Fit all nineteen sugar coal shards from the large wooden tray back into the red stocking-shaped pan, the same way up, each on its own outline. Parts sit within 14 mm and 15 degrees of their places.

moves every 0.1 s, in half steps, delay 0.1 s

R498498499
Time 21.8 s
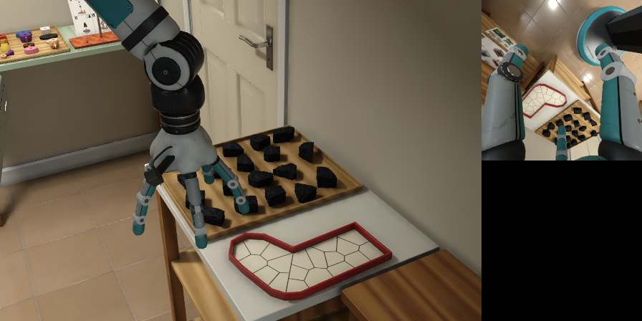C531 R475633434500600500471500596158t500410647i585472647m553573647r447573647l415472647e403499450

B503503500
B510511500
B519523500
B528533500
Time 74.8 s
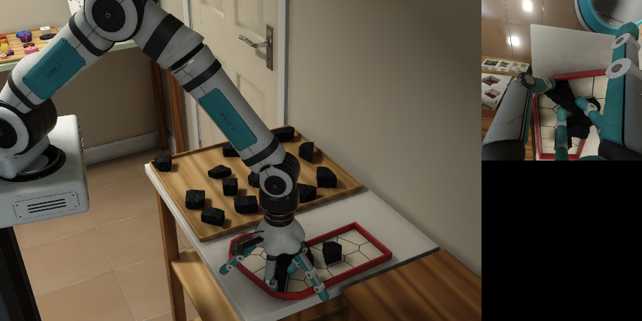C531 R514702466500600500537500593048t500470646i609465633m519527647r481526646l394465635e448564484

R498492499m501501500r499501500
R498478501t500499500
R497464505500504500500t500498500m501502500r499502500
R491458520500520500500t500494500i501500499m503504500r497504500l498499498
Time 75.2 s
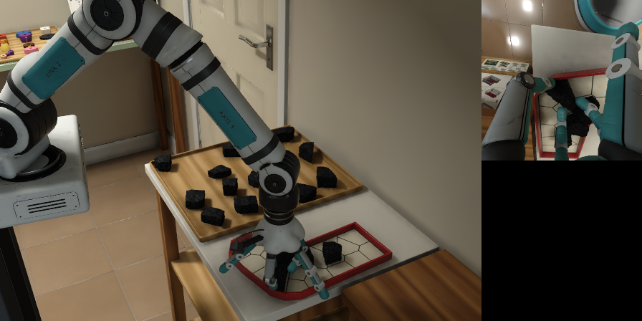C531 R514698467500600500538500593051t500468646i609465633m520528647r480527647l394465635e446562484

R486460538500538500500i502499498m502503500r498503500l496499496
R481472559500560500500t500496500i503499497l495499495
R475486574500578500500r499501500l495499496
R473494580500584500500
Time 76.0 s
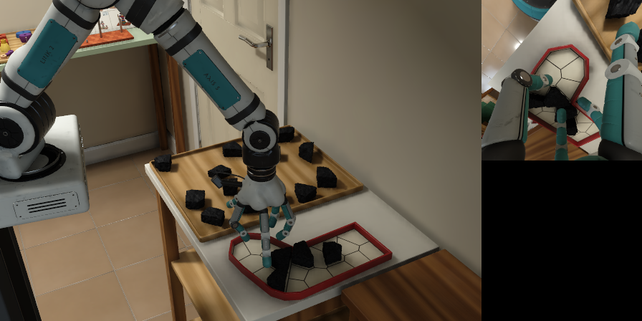C531 R505692496500600500599500512060t500462646i609465632m522531647r477531647l388463629e437553498

R474498578502584501500l499500500
R474498578502584501500
R474498578500584500500
R474498578500582500500
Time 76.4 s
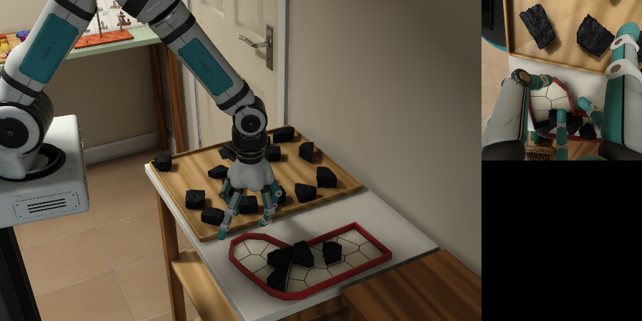C531 R500692511500600500591500458060t500462646i609465632m522531647r477531647l387463629e434551506

R474498578502582499500
R474500578502584499500
R474500578502584501500
R474500578502584501500
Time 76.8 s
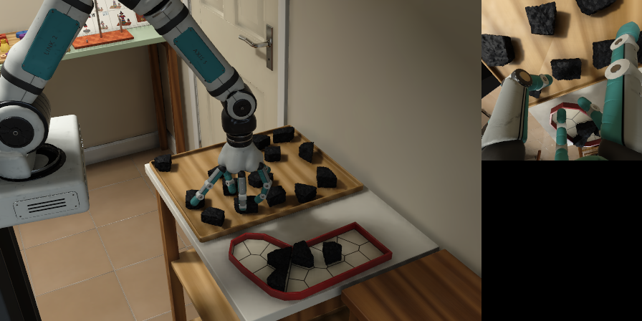C531 R494692529501600499548499412060t500462646i609465632m522531647r477531647l387463629e432550514

R474502578502584501500
R473504574502580501500
R476506568502576501500
R482506555502562501500
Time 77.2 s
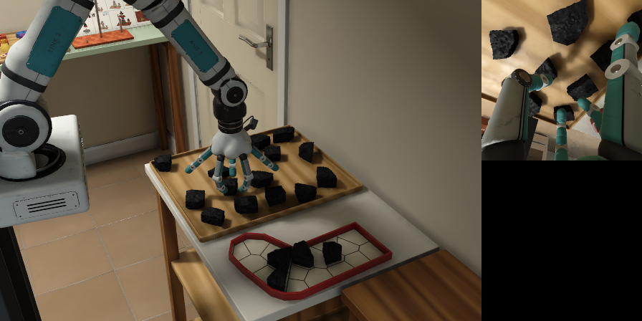C531 R488693548500600499482499402060t500462646i609465632m522531647r477531647l387463629e430551521

R487504534502538501500
R494500515501518498500
hold
hold
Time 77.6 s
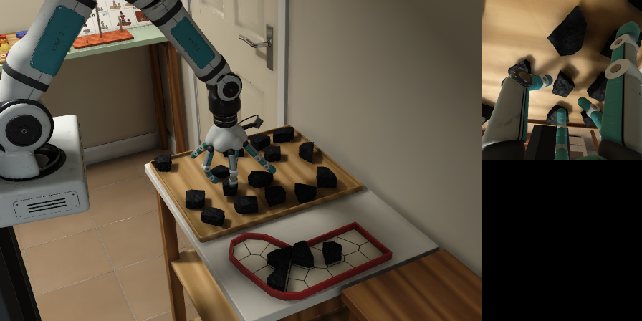C531 R487694553501600499464500407060t500462646i609465632m522531647r477531647l387463629e430552524

R499498498502500501500
R499498498
hold
hold
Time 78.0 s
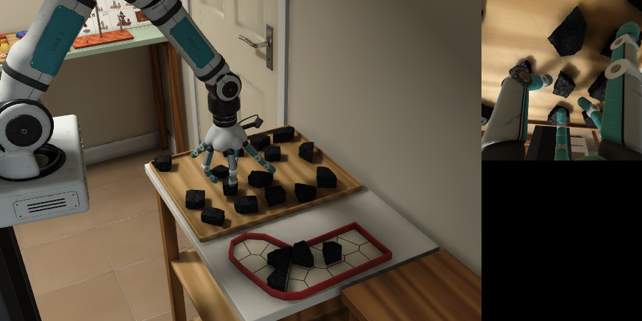C531 R487694553500600500464500407060t500462646i609465632m522531647r477531647l387463629e430552524

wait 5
R499498496
hold
hold
hold
R501506496t500502500m498497500r502498500
R501514496500498500500t500504500m497496500r503496500
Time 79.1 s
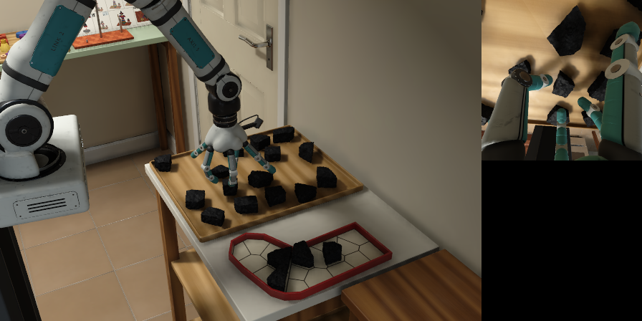C531 R487694553500600500464500407060t500462646i609465632m522531647r477531647l387463629e431552524

R499520496m497496500r503496500
R499522496t500504500m497496500r503496500
R499516498t500504500m497496500r503496500
R499510498t500504501m497496500r503496500
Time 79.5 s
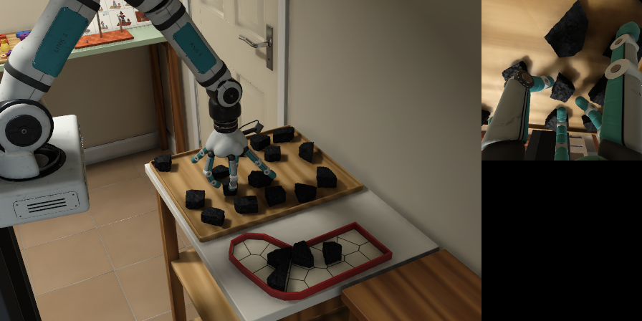C531 R487699552500600500465500406049t500467646i609465632m519526647r481526647l387463629e433554525

R499504498t500504501m497496500r503496500
Rt500505500m497495500r503496500
Rt500506500m497495500r503496500
Rt500506500m497495500r503496500
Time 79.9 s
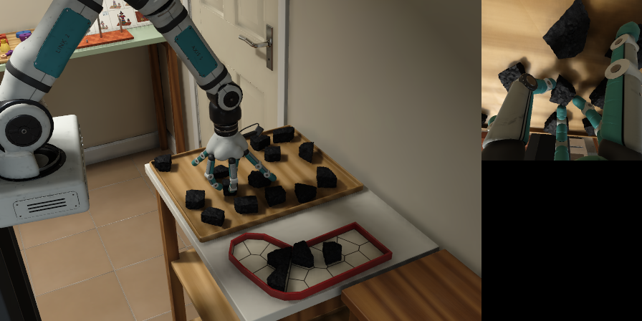C531 R487700552500600500465500406038t500472647i609465632m516521647r484522647l387463629e434554525

Rt500502499m498498499r501499499
Rt500502498i502499498m498498498r502498498l502501502
R499498498i501500499l503501503
R499492498
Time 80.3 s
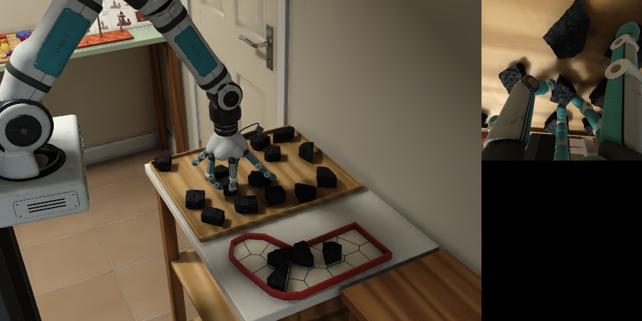C531 R487700552500600500465500406037t500473647i609465633m515521647r485521647l388464630e434554525

R499476498t500503499i500500499r501499500l503501502
R502462492500498500500
R511452474500490500500
R521448452500480500500i503499498l503501502
